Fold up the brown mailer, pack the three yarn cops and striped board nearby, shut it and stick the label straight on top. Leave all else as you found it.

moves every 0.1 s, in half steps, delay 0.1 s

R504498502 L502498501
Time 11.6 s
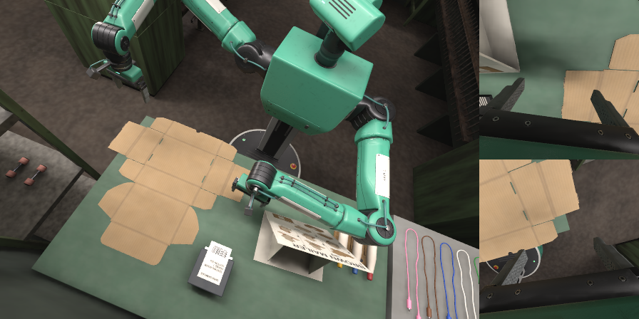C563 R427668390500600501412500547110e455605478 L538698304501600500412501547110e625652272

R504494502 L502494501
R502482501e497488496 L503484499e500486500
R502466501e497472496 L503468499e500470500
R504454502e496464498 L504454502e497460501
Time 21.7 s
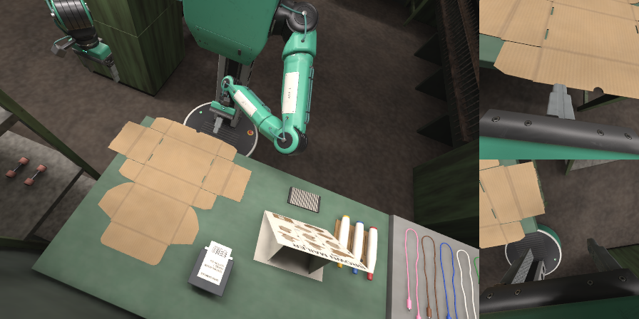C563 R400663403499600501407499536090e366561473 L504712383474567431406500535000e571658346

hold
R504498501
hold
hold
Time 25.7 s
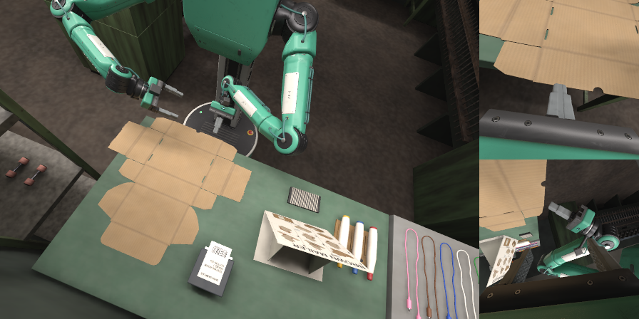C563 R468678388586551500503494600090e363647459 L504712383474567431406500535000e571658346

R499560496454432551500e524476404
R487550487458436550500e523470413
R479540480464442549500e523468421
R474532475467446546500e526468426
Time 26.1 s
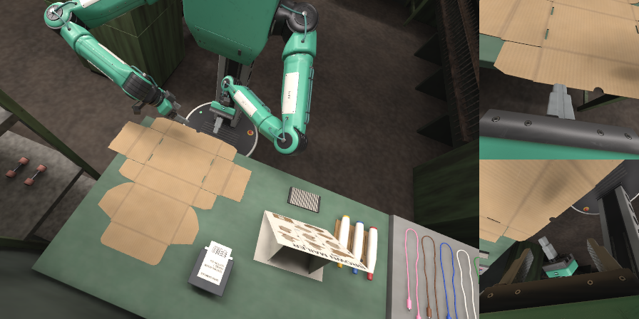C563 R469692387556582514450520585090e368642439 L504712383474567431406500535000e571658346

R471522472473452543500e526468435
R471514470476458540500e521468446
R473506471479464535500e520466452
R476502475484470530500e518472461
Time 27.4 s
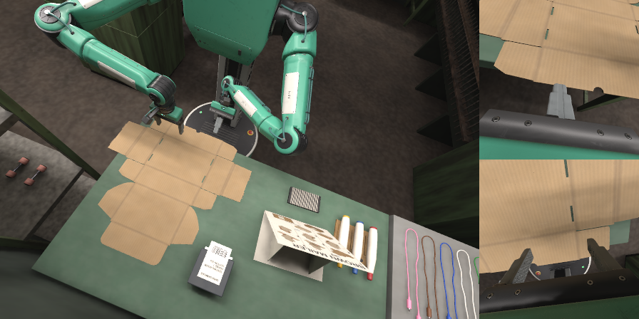C563 R457698375500600500407500536090e377629418 L504712383474567431406500535000e571658346

R502498502
R500498500
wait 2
R502502498 L500502502
R498520474 L498526502
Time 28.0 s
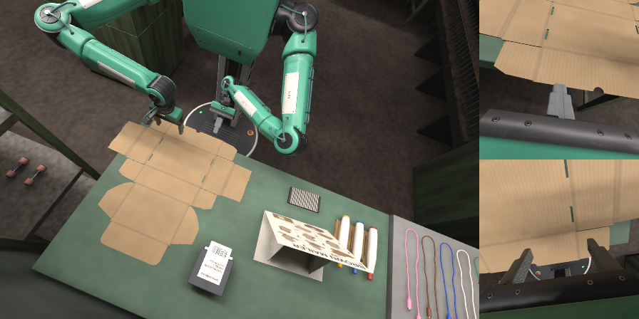C563 R457698375500600500407500536090e377629418 L504712383474567431406500535000e571658346

R494538448 L496552501
R491546434 L498556500e500518510
R491546434 L500544502e496512509
R492546436500498500500 L500522502
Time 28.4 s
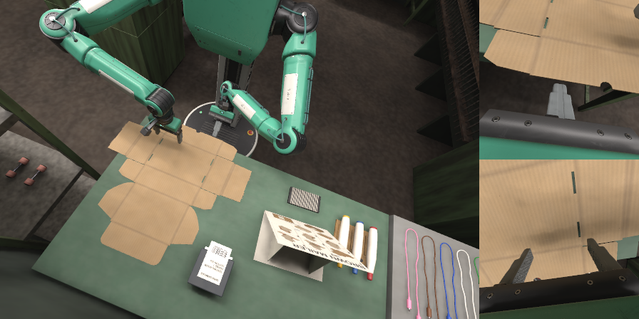C563 R456703367500600500407500536090e380632415 L504720383474567431406500535000e571662348

R492544438 L500506502500500500500
R494540454
R498534474
R500528490
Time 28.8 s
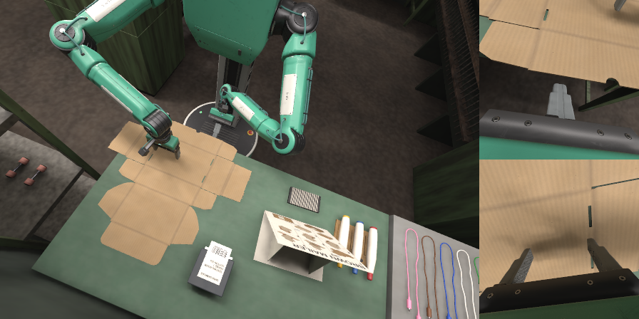C563 R454715352500600501406500535090e386637410 L503724383474567431406500535000e571663349

R502522498
R500522500 L500500502
R500522502500500502500
hold
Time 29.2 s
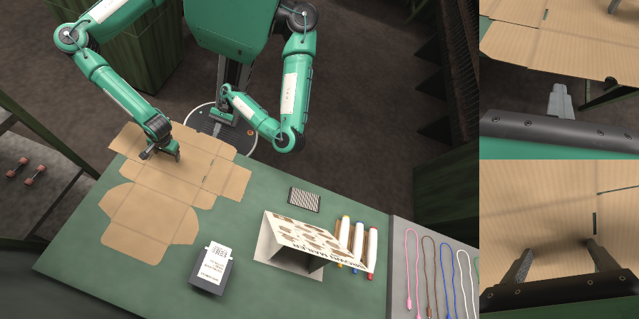C563 R454717351501600500406500535090e387638410 L504724383474567431406500535000e571662349

hold
hold
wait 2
L498498480
L494492464
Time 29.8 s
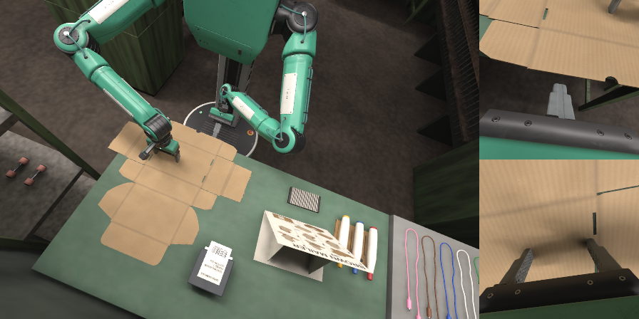C563 R454717351500600500406500535090e387638409 L503724383474567431406500535000e571663349

L495470468e508468482
L496448484e502466481
L495438489507500496500e508462480
L492436481515500495500e517450476
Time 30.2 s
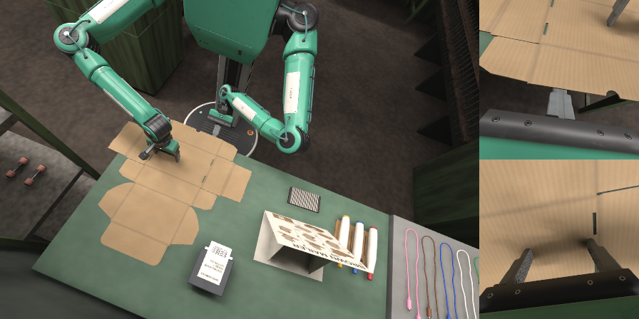C563 R454717351500600500406500535090e387638409 L503719378474567431406500535000e573657346

L490440472523500493500e527440473
L486448464528500490500
L482458457530500487500
L481466451530500489500
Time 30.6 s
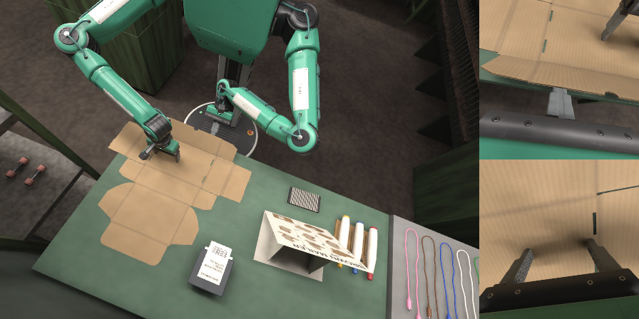C563 R454717351500600500406500535090e387638409 L501707373479579442406500535000e578646341

L477476444527500492500e530446487
L476488440521500493500e520454489
L476504438
L475520436504500499500
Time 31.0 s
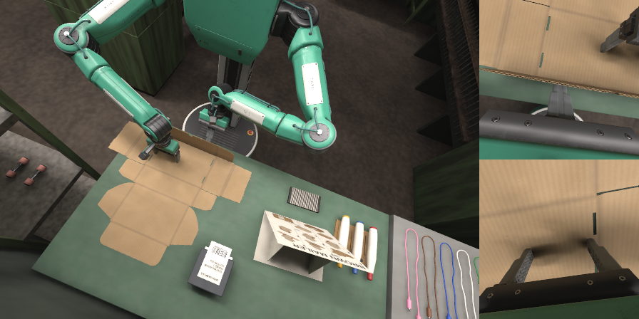C563 R454717351500600500406500535090e387638409 L497702362485590459406500535000e584635338

L477536442
L480546449
L485544462e492512502
L489538470
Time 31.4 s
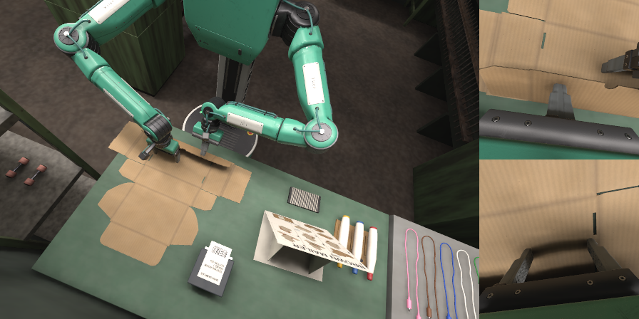C563 R454717351500600500406500535090e387638409 L492708350485591461406500535000e584636338

R499522504 L492534473
hold
hold
hold
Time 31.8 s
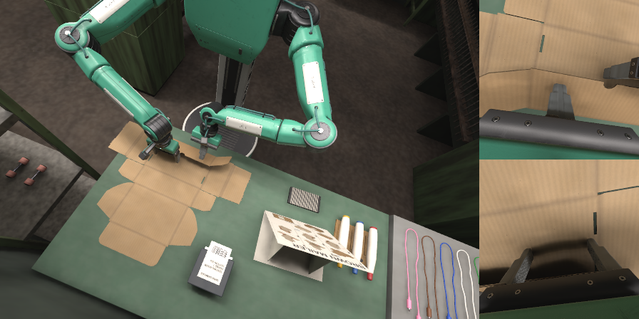C563 R454717351500600499406500535090e388638409 L491710348485591460407500536000e584636338

hold
hold
L499512494500498500540
L504488507500498500540
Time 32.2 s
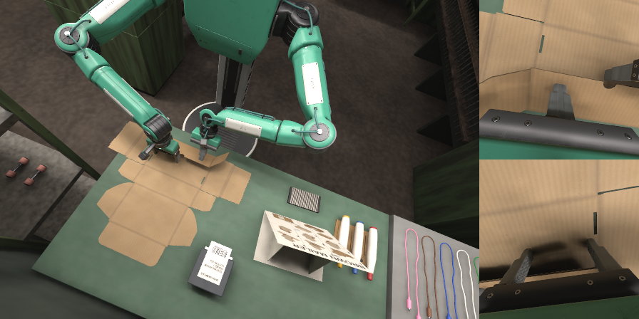C563 R454717351500600500407500536090e387638409 L491711347485591461407500536000e584636338

L509462523500500500540
L508436535500502500520e503470493
L511426532502500500500e506464492
L517436502506500499500e523460495
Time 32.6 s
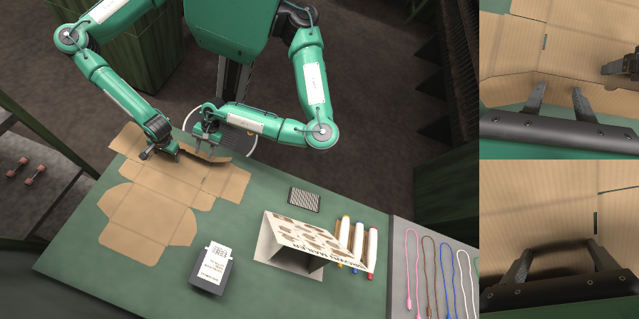C563 R454717351500600500407500535090e387638409 L492704351485591460407500535045e585633337

L524456468512500497500e545464500
L526478433520500498500e559466505
L527496412524500497500e561476509
L529506403526500496500e549482509
